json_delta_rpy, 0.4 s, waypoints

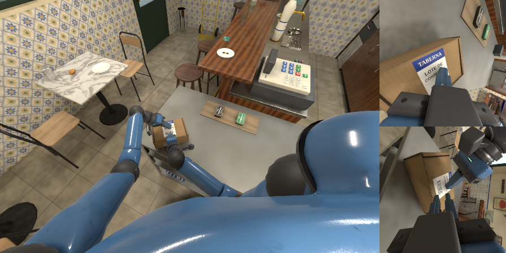R 496 -32 142, 83 -1 -56, 56 -1 83, 15. L 595 -40 107, -9 -65 -75, -44 -65 62, 0. Base. Head -17 57. Camera 96 -21 834, 53 -16 -83, -30 -95 0

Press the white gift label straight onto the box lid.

{"right": {"position": {"x": -33.1, "y": -0.1, "z": 39.9}, "rotation": {"roll": 0.0, "pitch": 0.0, "yaw": -0.1}}, "left": {"position": {"x": -4.3, "y": -0.2, "z": -0.9}, "rotation": {"roll": -0.1, "pitch": 0.1, "yaw": -0.1}}, "base": {"forward": -0.1, "left": -0.1, "turn_left": 0.0}}
